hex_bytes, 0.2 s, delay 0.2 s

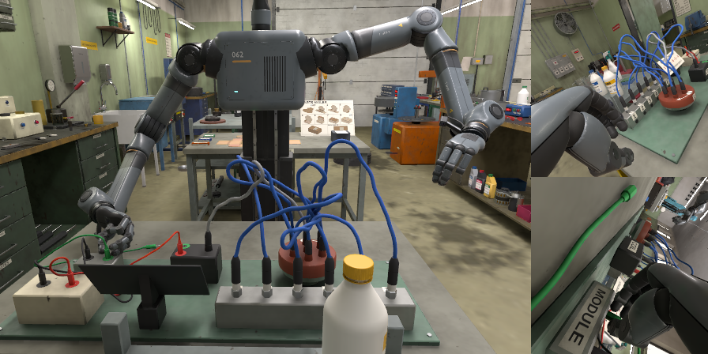R -390 405 783, 3 21 -98, 100 -2 2, 10, tips 17 34 123, 25 61 124, 6 61 124, -13 40 65. L 428 251 832, -40 90 -14, 51 35 79, 24, tips 16 -27 124, 25 -67 125, 6 -67 125, -13 -41 66. Base. Camera 473, 0 28 96, 100 1 0

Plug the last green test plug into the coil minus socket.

780805683800800800C4080080D802800800800800800800800800800800800800800800800C0F800800800800800800800800800800800800800800800
